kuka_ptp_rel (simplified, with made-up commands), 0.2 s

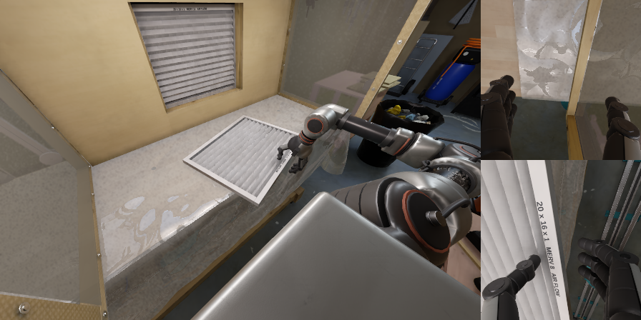R joints 119 112 -118 118 -99 78 -5, 360 -525 26, 26 5 -96, -94 -21 -27, 54, tips 0 -39 146, 23 33 146, 0 33 146, -23 33 146. L joints 120 40 -107 78 -68 98 -55, 582 262 271, 0 0 -100, 0 -100 0, 126, tips 0 76 145, 23 -74 147, 0 -74 147, -23 -74 147. Torso joints 666. Camera 112 -52 519, 55 -46 -70, -64 -77 0

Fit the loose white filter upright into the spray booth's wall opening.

R: PTP_REL {A1 1.43, A2 8.17, A3 -0.55, A4 2.43, A5 -0.47, A6 -5.73, A7 -6.11}
R: GRIP(37.8)
R: SET_thumb({thumb_x 0.0, thumb_y 1.0, thumb_z -0.4})
L: PTP_REL {A1 0.08, A2 0.05, A3 0.03, A4 0.08, A5 0.02, A6 0.05, A7 0.04}
